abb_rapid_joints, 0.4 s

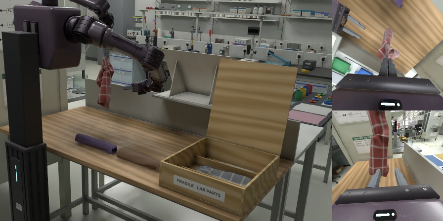R joints 54 55 -84 86 -25 51 39, 485 -97 1107, -2 97 -22, 100 2 -1, 40. L joints 132 17 -123 102 -63 36 24, 469 59 1267, 0 0 -100, -53 85 0, 2. Torso joints 942. Base. Camera -982 -1416 1544, 78 56 -28, 59 -81 4
T_ROB_R: MoveAbsJ [54.5,55.3,-83.9,85.6,-24.7,51.3,38.7], vmax, fine, tool0;
T_ROB_R: g_MoveTo 40.3;
T_ROB_L: MoveAbsJ [132.1,16.7,-122.6,101.6,-63.3,35.5,23.8], vmax, fine, tool0;
T_ROB_L: g_MoveTo 2.1;
Set_torso [942.2];
Set_base [0.0,0.0,0.0];

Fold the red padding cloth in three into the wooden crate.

T_ROB_R: MoveAbsJ [56.6,54.9,-84.3,87.6,-22.2,50.6,43.0], vmax, fine, tool0;
T_ROB_R: g_MoveTo 37.3;
T_ROB_L: MoveAbsJ [134.4,15.8,-125.4,102.4,-59.6,36.8,9.3], vmax, fine, tool0;
T_ROB_L: g_MoveTo 1.6;
Set_base [0.0,-0.2,0.0];
